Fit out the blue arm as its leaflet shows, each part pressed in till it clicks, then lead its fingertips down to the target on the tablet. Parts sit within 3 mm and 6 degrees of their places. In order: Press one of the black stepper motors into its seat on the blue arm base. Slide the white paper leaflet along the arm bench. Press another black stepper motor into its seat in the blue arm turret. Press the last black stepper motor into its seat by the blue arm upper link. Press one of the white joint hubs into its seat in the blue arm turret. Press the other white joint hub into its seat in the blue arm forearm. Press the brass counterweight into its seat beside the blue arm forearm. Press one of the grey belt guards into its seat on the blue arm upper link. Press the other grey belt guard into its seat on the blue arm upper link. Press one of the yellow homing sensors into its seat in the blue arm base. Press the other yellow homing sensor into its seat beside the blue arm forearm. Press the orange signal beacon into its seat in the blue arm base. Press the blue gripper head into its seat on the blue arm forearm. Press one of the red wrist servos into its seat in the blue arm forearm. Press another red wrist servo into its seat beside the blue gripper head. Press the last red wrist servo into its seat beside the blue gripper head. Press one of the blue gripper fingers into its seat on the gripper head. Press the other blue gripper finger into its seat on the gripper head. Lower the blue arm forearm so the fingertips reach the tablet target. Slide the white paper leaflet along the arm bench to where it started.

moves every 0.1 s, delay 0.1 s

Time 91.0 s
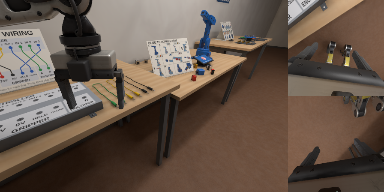C531 R599558277500600500400500501110e626519211 L470546315500600500600500499110e405503286 E501531

hold
E490498
E465493
E436488
E418484
E422485
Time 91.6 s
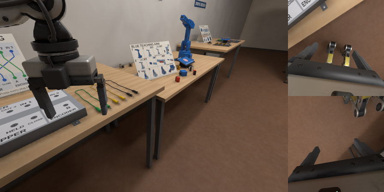C529 R590558292500600500401500485110e627520231 L457547309500600500599500515110e397504270 E492530

E446490
hold
hold
hold
hold
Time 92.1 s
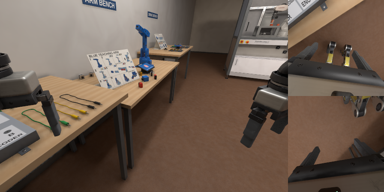C527 R573559311500600500407500462110e622521261 L439548296500600500593500538110e390505245 E478527

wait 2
B500500499
B500500493
B500500482
B500500468
R501500500 B500500455
R501500499 L501500501 B500500444
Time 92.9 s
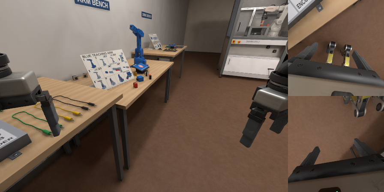C527 R573559311500600500407500462110e623521261 L439548296500600500593500538110e390505245 E478527

B500500435
B500500429
B500500425
B500500423
R501500500 B500500424
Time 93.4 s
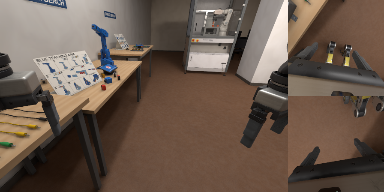C527 R573559311500600500407500462110e622521260 L439548297500600500593500538110e390505245 E478527

B500500427
R500500500 B500500433
B500500441
B500500452
B500500463
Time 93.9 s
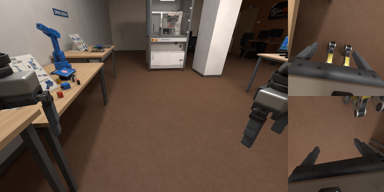C527 R573559311500600500407500462110e622521260 L439548297500600500593500538110e390505245 E478527

R499500500 B500500476
R499500501 B500500489
R499500501 L499500499 B502500498
B505500501
B510500501
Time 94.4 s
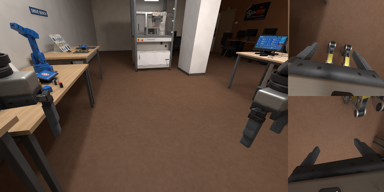C527 R573559311500600500407500462110e622521261 L439548296500600500593500538110e390505245 E478527

B515500500
B519500500
B523500500
B527500500
B531500500
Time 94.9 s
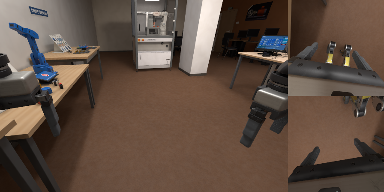C527 R573559311500600500407500462110e622521261 L439548296500600500593500538110e390505245 E478527

B535500500
B539500500
B543500500
B546500500
B549500500
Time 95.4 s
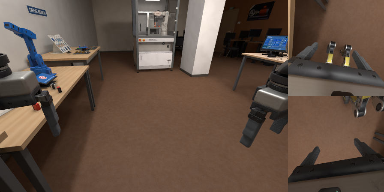C527 R573559311500600500407500462110e622521261 L439548296500600500593500538110e390505245 E478527

B553500500
B556500501
B559500501
B561500500
B564500500
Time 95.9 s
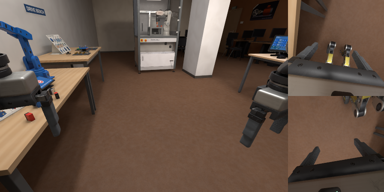C527 R573559311500600500407500462110e622521261 L439548296500600500593500538110e390505245 E478527

B567500500
B569500500
B570500500
B572500501
B574500501
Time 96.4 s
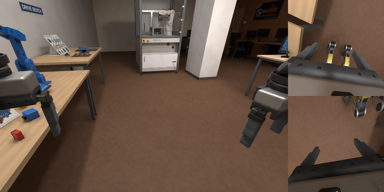C527 R573559311500600500407500462110e622521261 L439548296500600500593500538110e390505245 E478527

B575500500
B576500500
B576500500
B577500500
B577500500
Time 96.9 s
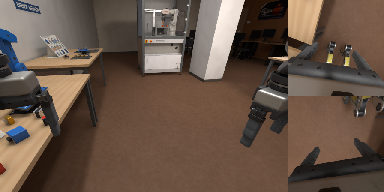C527 R573559311500600500407500462110e622521261 L439548296500600500593500538110e390505245 E478527

B577500501
B577500501
B576500500
B575500500
B574500500
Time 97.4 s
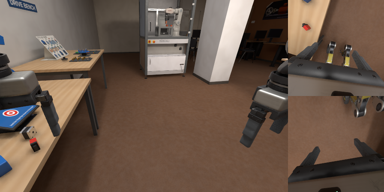C527 R573559311500600500407500462110e622521261 L439548296500600500593500538110e390505245 E478527

B573500501
B572500500
B570500500
B568500500
B566500501
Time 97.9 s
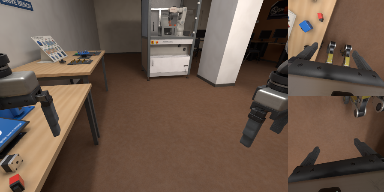C527 R573559311500600500407500462110e622521261 L439548296500600500593500538110e390505245 E478527

B563500501
B560500500
B558500500
B555500500
B552500500
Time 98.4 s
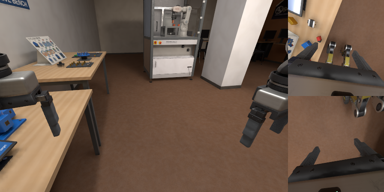C527 R573559311500600500407500462110e622521261 L439548296500600500593500538110e390505245 E478527

B548500500
B545500500
B541500500
B538500500
B534500501
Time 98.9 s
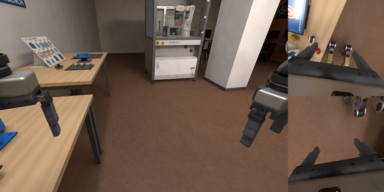C527 R573559311500600500407500462110e622521261 L439548296500600500593500538110e390505245 E478527

B530500501
B525500500
B521500500
B517500500
B513500500
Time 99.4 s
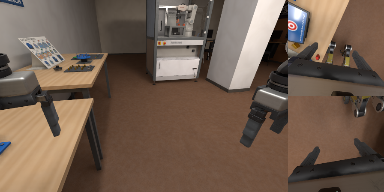C527 R573559311500600500407500462110e622521261 L439548296500600500593500538110e390505245 E478527

B508500500
B504500500
B501500504
B500500515
B500500530
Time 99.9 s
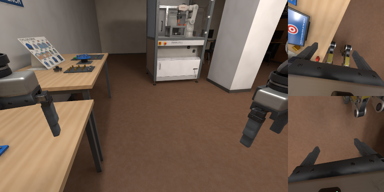C527 R573559311500600500407500462110e622521261 L439548296500600500593500538110e390505245 E478527

R499500500 B500500543
L499500500 B500500554
R499500501 L499500499 B500500564
B500500571
B500500575
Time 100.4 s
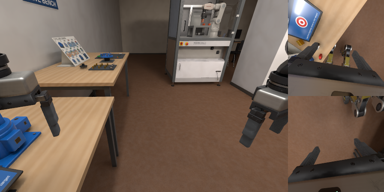C527 R573559311500600500407500462110e622521261 L439548296500600500593500538110e390505245 E478527

B500500575
B500500574
B500500569
B500500562
B500500553
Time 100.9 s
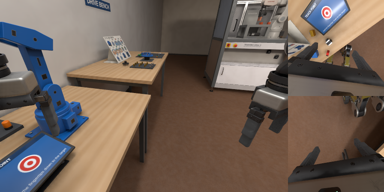C527 R573559311500600500407500462110e622521262 L439548296500600500593500538110e390505245 E478527

B500500541
R500500499 B501500528
R501500499 B501500514
L501500501
hold
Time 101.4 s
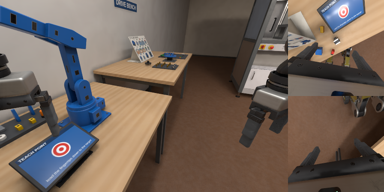C527 R573559311500600500407500462110e622521261 L439548296500600500593500538110e390505245 E478527

hold
hold
E501500
E512504
E538514
E572527
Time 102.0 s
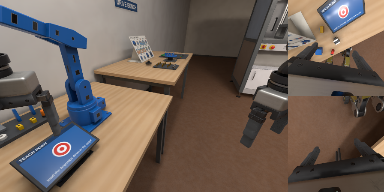C527 R574559310500600500407500463110e623521260 L440548297500600500593500537110e390505246 E479527

E604540
E624548
E628549
E614544
E584532
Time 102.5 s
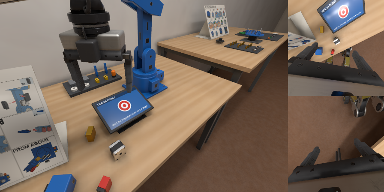C538 R605555265500600500401500513110e623517197 L481544319500600500599500487110e413501299 E508538

E549519
hold
hold
hold
hold
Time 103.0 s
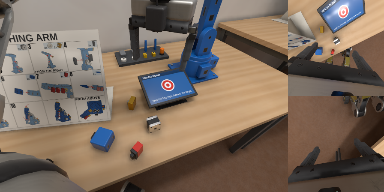C545 R610553234500600500409500542110e608515164 L508541322500600500591500458110e437499322 E525545

hold
hold
R494502506500502501500 L494501504501499501500
R487505512500505503500 L486501509503497502500
R480508518500508506500 L479495517507495501500
R476510522501510508500 L476486523512494498500
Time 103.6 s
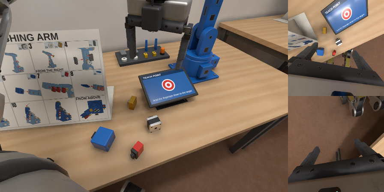C545 R607554237497600500411497546110e610516166 L505542324498600503592503461110e435499322 E525545

R473511526500512509500 L479477524515494494500
R471511528499513509496 L483472522515495491500
R467512532499516510500 L489475516513497492500
R462512535498519511494 L494481510509498494500
R459513537497523512500 L498490505505499497500
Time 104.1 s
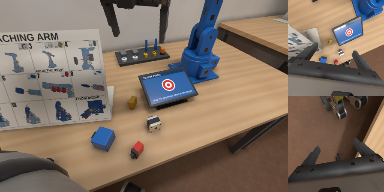C545 R591560252480598502428484567100e621529184 L496530335509596528595500469110e422498317 E525545

R456513539496525513493e506532551
R454512539495527513500 Le499497498
R453511538493528512494
R453510537493530510500
R453510536493531509494
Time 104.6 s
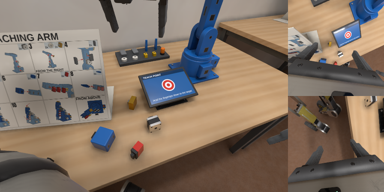C545 R569566270463593506466481592087e624547212 L495528335510595530595499470110e421497316 E525545

R454509533493531509500 L500500500
R456508531493531508495
R458507529493531507500
R459507527493530506493
R461507525494530505500
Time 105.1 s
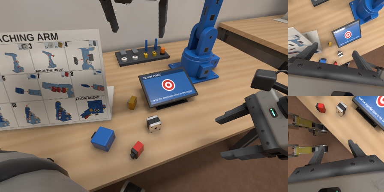C545 R543571289456588517527495596069e617555235 L495528335510595530595499470110e421497316 E525545

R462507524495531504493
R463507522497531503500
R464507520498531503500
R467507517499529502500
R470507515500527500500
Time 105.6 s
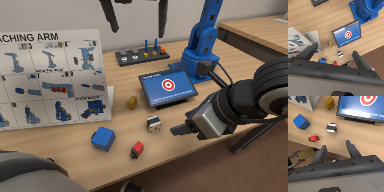C545 R522575300464587533574505567062e603559254 L495528335510595530595499470110e421497316 E525545

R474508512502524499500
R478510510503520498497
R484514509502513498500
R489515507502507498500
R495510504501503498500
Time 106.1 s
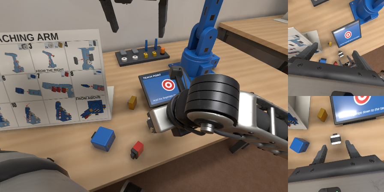C545 R511579306479587545592502539059e587561267 L495528335510595530595499470110e421497316 E525545

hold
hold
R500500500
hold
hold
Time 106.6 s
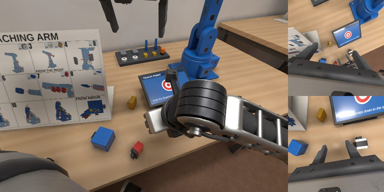C545 R510582307482587547593500537059e585562268 L495528335510595530595499470110e421497316 E525545

hold
R505496500500501500500
R512493500500502499500
R524495501501504499500
R535499502501505499500
R541501502500504500500
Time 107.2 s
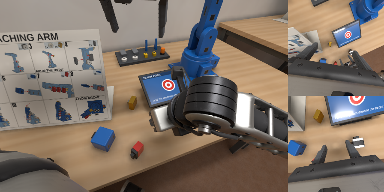C545 R515580307484586548594499534059e589560266 L495528335510595530595499470110e421497316 E525545

R541502502
R532504502499500501500
R520505502499498501500
R509504502
R503502501
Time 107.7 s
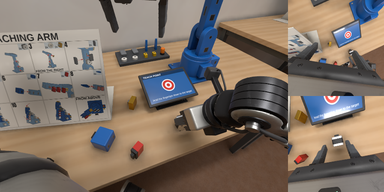C545 R532581308485587548595500531059e602560254 L495528335510595530595499470110e421497316 E525545

hold
hold
R499507503
R498514505500501501500
R497522508
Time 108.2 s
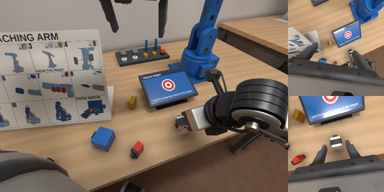C545 R533583309484587547595500532059e603561253 L495528335510595530595499470110e421497316 E525545

R497526509
R497524508
R498518506
R499510504
hold
